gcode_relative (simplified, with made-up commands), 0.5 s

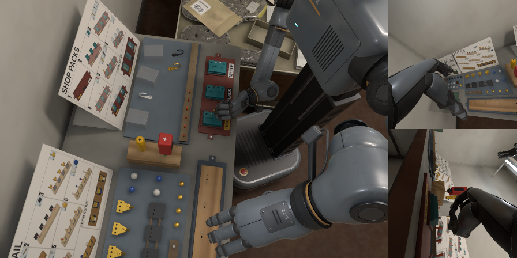R 337 -56 54, 83 -40 -39, 56 67 49, 0, tips 17 39 107, 24 49 109, 6 44 68, -13 41 61. L 500 347 557, 0 0 -100, -100 0 0, 96, tips 17 13 122, 29 -106 123, 6 -107 125, -18 -107 121. Base. Camera 628 347 1097, -17 -32 -93, -94 34 6

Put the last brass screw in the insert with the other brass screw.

T1 G91 G1 X-2.9 Y0.7 Z-3.3 A-5.1 B-12.7 C0.3 S0.0
